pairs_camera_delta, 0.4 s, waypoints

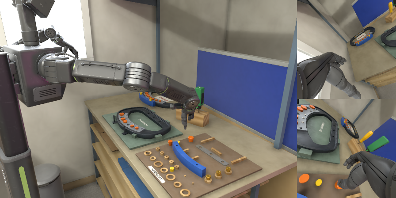R 181 128 1153, 2 94 33, 9 -33 94, 40, tips 13 13 105, 20 66 105, 5 66 105, -8 34 56, -18 32 49. L -517 -270 1525, 3 94 33, -74 24 -62, 81, tips 13 10 103, 18 -89 104, 3 -90 105, -11 -90 102, -24 -88 86. Base. Camera 609, -2 -94 -33

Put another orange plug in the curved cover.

R: position x=+44 y=+26 z=-5 rotation rx=+0.3 ry=+18.4 rz=+6.4 grip=-1 thumb thumb_x=+0 thumb_y=+1 thumb_z=+0 index index_x=+0 index_y=+0 index_z=+0 middle middle_x=+0 middle_y=-1 middle_z=+0 ring ring_x=+0 ring_y=+0 ring_z=+0 little little_x=+0 little_y=+0 little_z=-1 | L: position x=+0 y=+0 z=+0 | base forward=+0 left=+0 turn_left=+0.0
